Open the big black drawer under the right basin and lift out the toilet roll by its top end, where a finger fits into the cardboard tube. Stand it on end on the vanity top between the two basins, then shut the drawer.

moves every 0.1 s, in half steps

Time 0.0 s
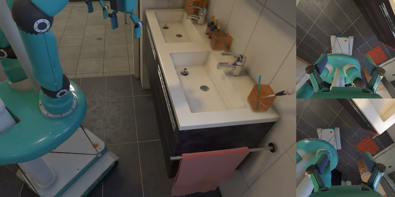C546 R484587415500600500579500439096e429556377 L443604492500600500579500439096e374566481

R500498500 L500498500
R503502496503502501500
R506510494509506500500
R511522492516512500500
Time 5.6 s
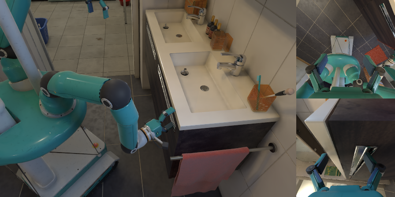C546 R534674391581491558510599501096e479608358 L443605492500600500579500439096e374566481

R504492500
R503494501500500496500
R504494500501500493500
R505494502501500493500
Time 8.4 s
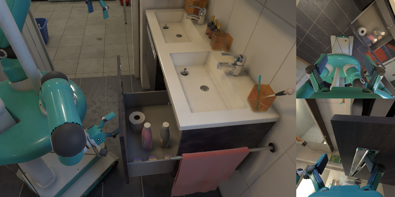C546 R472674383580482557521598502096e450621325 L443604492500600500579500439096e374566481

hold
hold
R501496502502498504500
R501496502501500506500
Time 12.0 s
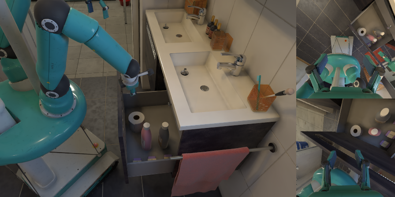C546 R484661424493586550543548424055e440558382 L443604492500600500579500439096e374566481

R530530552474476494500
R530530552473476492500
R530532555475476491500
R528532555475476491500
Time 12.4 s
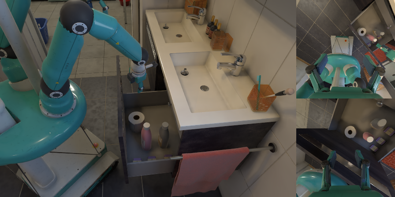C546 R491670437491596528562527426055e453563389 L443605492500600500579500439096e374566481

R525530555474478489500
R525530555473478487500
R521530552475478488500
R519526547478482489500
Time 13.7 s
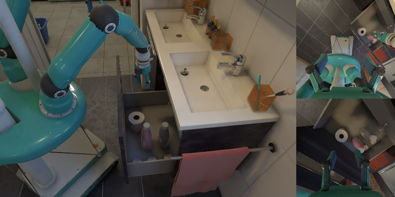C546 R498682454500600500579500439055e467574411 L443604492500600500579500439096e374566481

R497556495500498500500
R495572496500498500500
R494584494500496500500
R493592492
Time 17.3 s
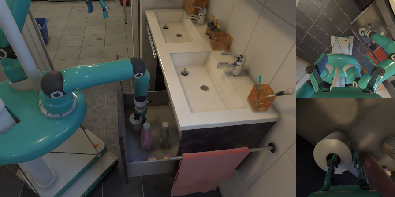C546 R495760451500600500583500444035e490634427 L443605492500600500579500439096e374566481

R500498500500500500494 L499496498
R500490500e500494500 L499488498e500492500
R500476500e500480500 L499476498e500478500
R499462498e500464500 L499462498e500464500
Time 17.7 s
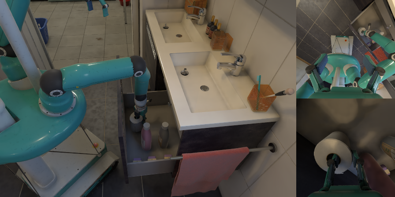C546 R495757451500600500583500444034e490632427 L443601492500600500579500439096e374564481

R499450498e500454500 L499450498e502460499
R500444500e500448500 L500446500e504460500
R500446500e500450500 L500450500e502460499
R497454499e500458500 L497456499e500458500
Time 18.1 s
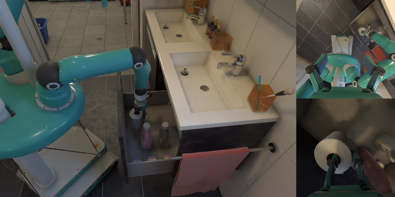C546 R495746451500600500583500444034e490621427 L443590492500600500579500439096e375555480

R497460499e500462500 L497458499e498458501
R499458498e500462500 L499458498e500458500
R499458498e500460500 L500458500e500458500
R499456498e500460500 L499456498e500458500
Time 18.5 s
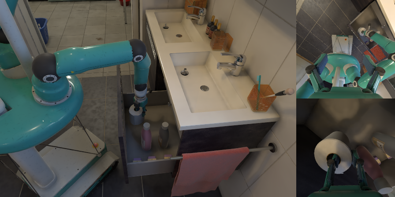C546 R495737451500600500583500444034e490612427 L443581492500600500579500439096e375545480

R500458500e500460500 L499458498e498458501
R500464500e501468502 L499466498e496456502
R497480499e501482502 L499480498e495468503
R500492500
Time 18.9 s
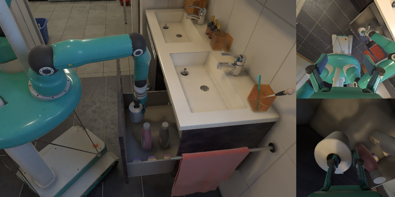C546 R495732451500600500583500444034e490606427 L443576492500600500579500439096e374537481

hold
L500496500
hold
L497496499
R499486503500502500500
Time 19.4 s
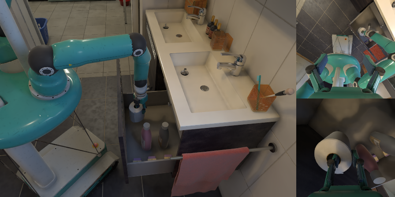C546 R495732451500600500583500444034e490606427 L443576492500600500579500439096e374537481

R503470510500508500500
R506448519500516500500
R507426526500524500500
R508410532500530500500
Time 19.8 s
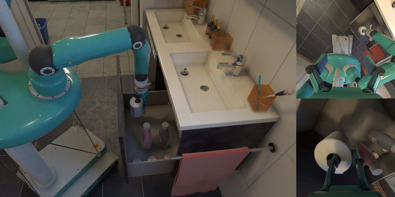C546 R496722455501600500576499435034e489596429 L443576492500600500579500439096e374537481

R510402535501532502500
R508398536501534502500
R506398536500534500500
R504398537500534500500
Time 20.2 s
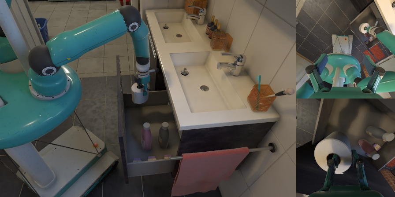C546 R498700463501600500557500418034e484579430 L443576492500600500579500439096e374537481

R501398536501534502500
R498398535501534502500
R498398535500534500500
R500396534500534500500
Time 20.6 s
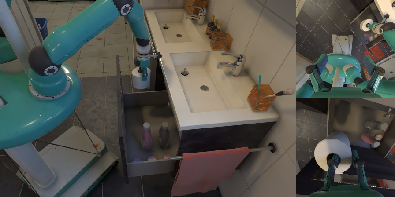C546 R498678471500600500534500406034e477564430 L443576492500600500579500439096e374537481

R500396534502534499500
R498398535504532498500
R498398533504532500500
R500398534504534500500
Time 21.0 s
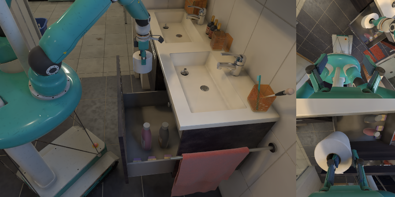C546 R498656479501600502509502400034e469553428 L443576492500600500579500439096e374537481

R503398535505534497500
R512406535505534497500
R524420535506536499500
R536440537508536498500
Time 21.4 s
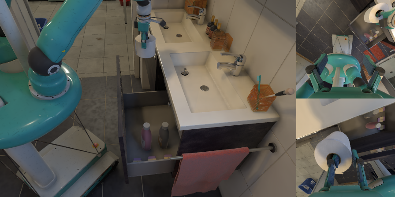C546 R501636486503600505482506402034e464548427 L442576492500600500579500439096e374537481

R550460539507536496500
R561476537508536498500
R570488537508536498500
R576494536507536496500
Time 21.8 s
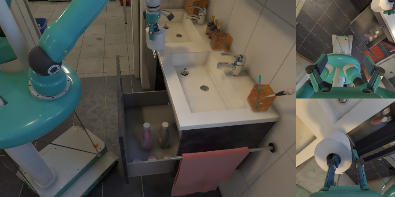C546 R514630495506599509456511411034e468555434 L443576492500600500579500439096e374537481

R577496538509536495500
R572498536509532495500
R562498530507528496500
R545506521505520497500
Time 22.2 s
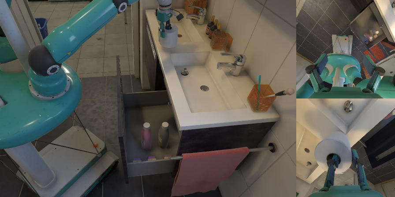C546 R529630503511599512436516425034e473571444 L443576492500600500579500439096e374537481

R527524513504510498500
R514532509502504499500
R507526505
R502520504
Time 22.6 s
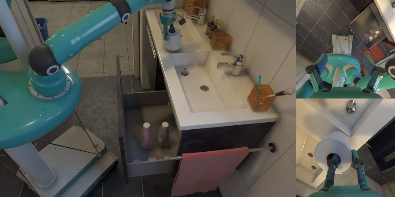C546 R533636505511599512432517429034e474581448 L443576492500600500579500439096e374537481

R502518504
R501514502501500497540
R500504500502500499540
R499500498500500500540
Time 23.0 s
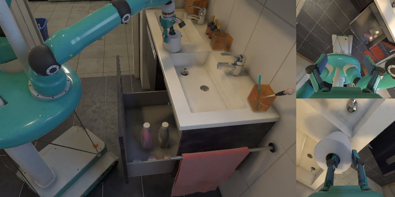C546 R533640506512598513432518429041e475581448 L443576492500600500579500439096e374537481

R499498498500500500536
hold
hold
hold
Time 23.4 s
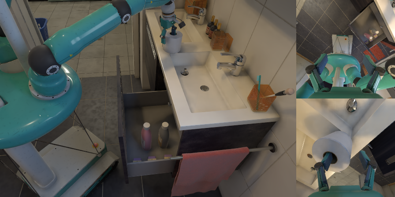C546 R533640506512598513432518429077e475581448 L443576492500600500579500439096e374537481

hold
hold
hold
R498478496
R494456494
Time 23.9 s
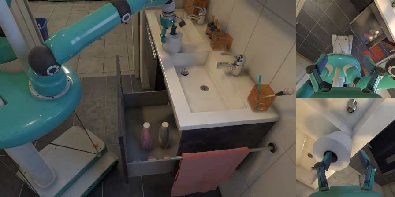C546 R533639505512598513432518429077e475581447 L443576492500600500579500439096e374537481

R489440492
R482438487499498498460
R471458484496494497460
R457484480496488497460
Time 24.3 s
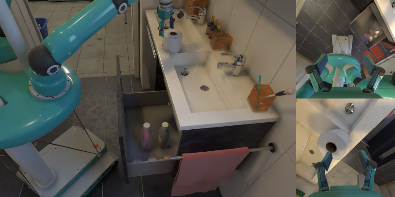C546 R528628503513598512435518426074e472570444 L443576492500600500579500439096e374537481

R441504475495482496500
R427512469493478495460
R412520464493476495460
R404524461493474495470
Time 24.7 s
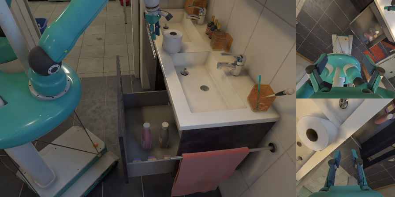C546 R512632496516598510449517416023e466553434 L443576492500600500579500439096e374537481

R401528460493472495500
R402532462493472495500
R404538461493474495500
R405542463492474498500
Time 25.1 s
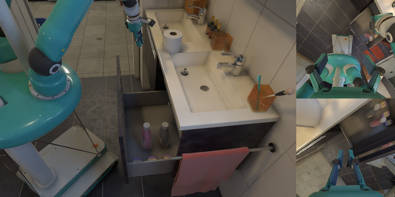C546 R491639488519598509469515406014e459543426 L443576492500600500579500439096e374537481

R405544463494474497500
R408546464494476497500
R408546464495476498500
R410548464495476498500
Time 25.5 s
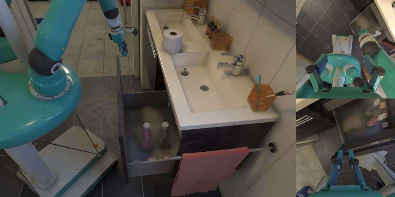C546 R470650480520598509487511401014e454540426 L443576492500600500579500439096e374537481

R412552468495474498500
R417558472494474497500
R435568485490478494500
R456576499487480493500
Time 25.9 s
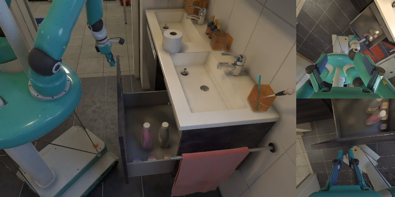C546 R454664475523597506506505400014e452543436 L442576492500600500579500439096e374537481

R485562506489484497500
R509540509494490497500
R526518506
R536504503
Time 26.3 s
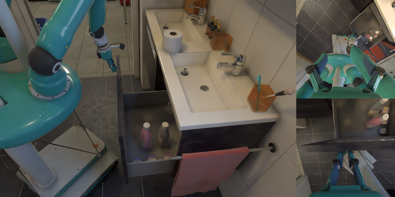C546 R457673477524597503512500401014e454551446 L443576492500600500579500439096e374537481

R550496505500500500500
R567496507
R587496510
R599496510
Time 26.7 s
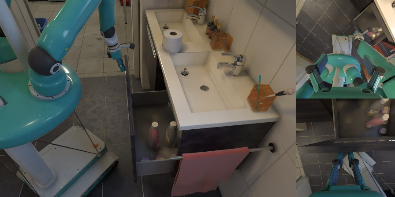C546 R471673478524597503513500401014e460553441 L442576492500600500579500439096e374537481

R604496512
R607496513
R607496513
R604496512
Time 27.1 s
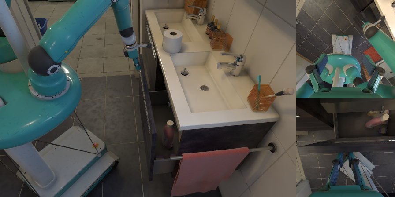C546 R493673481524597503513500401014e468558437 L442576492500600500579500439096e374537481

R601494511
R594494510
R577494508
R558494507
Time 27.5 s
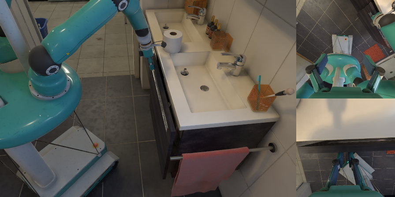C546 R512673484524597503513500401014e474565436 L443576492500600500579500439096e374537481

R539496504500500500500
R530496504
R526498502
R522496502
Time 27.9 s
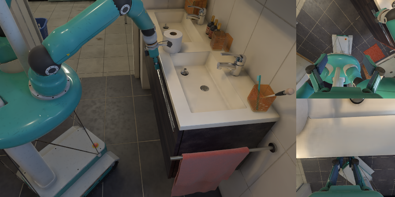C546 R518673484523597503513500401014e476568436 L443576492500600500579500439096e374537481

R497494499
R469488497501500497540
R449478494501500497540
R442472493500500500540
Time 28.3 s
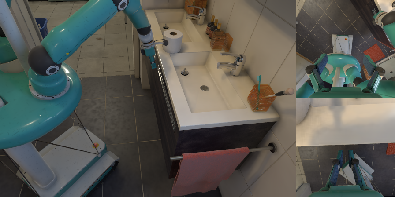C546 R511670484525597503513500401016e474564436 L443576492500600500579500439096e374537481

R451472493500500500540
R463478495500500500540
R480488497499500503540
R495496498499500503540
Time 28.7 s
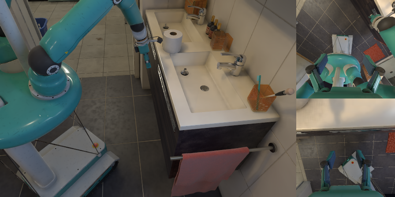C546 R505666483524597503513500401066e470559434 L443576492500600500579500439096e374537481

R499498498500500500537
hold
hold
hold
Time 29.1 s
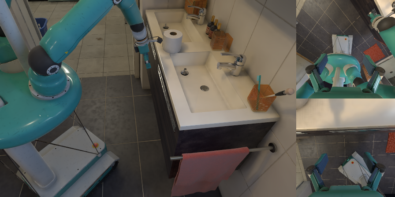C546 R505666483524597503513500401096e470559434 L443576492500600500579500439096e374537481

hold
hold
hold
hold
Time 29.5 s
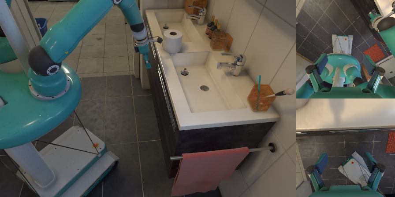C546 R505666483524597503513500401096e470559434 L443576492500600500579500439096e374537481

hold
hold
hold
hold
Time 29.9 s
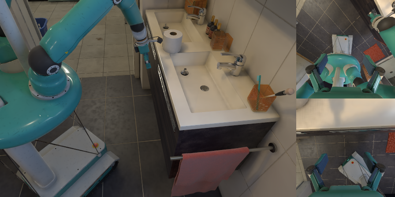C546 R505666483524597503513500401096e470559434 L443576492500600500579500439096e374537481

done
